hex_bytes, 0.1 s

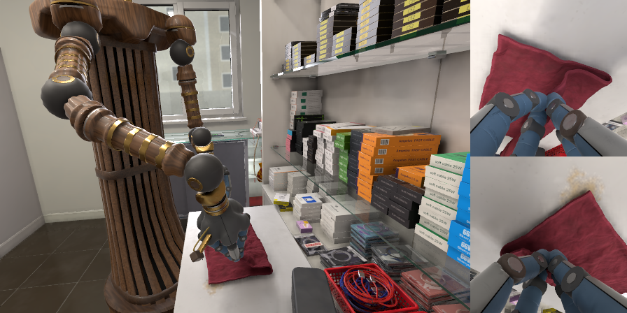R -19 417 584, 18 93 33, -31 -27 91, 3, tips 0 -9 181, 8 2 183, 1 14 184, -12 -2 184. L -72 418 896, 25 90 -34, 19 30 93, 0, tips 0 8 183, 12 -2 180, 1 -11 184, -13 1 182. Camera 1273, -1 24 97, 100 4 0

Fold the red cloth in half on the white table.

8727FF839800800800FFF80080080080080080080080080080080080086D7F783A800800800FFF800800800800800800800800800800800800
